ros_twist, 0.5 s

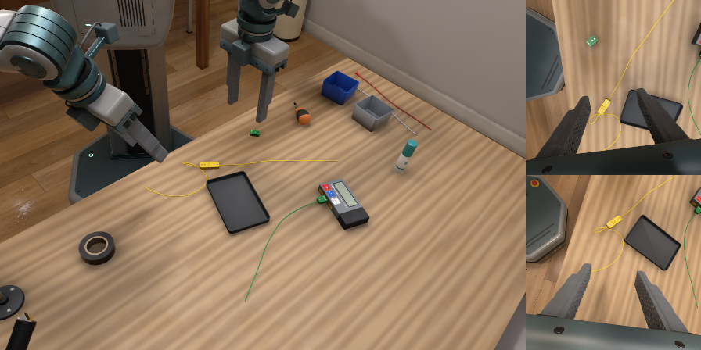R 595 68 166, -18 41 -89, 76 64 14, 66. L 487 276 162, 0 0 -100, 78 62 0, 69. Camera 1138 111 686, -64 22 -74, 20 97 12

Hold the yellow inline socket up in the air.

right_twist: {linear: {x: -0.072, y: 0.069, z: -0.014}, angular: {x: 0.19, y: 0.22, z: -0.51}}
right_gripper: {position: 0.054}
left_twist: {linear: {x: 0.021, y: -0.057, z: -0.078}, angular: {x: -0.01, y: 0.01, z: -0.61}}
left_gripper: {position: 0.056}
